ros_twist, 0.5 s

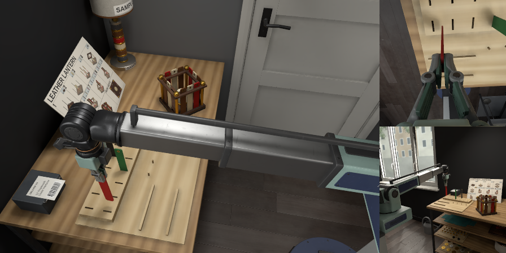R 934 64 212, 1 0 -100, -3 -100 0, 3. Base. Camera 604 458 917, 12 -66 -74, -98 -19 1

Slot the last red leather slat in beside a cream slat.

twist: {linear: {x: -0.044, y: -0.227, z: 0.056}, angular: {x: 0.01, y: 0.00, z: -0.37}}
gripper: {position: 0.000}
cmd_vel: {linear: {x: 0.000, y: 0.000}, angular: {z: 0.000}}
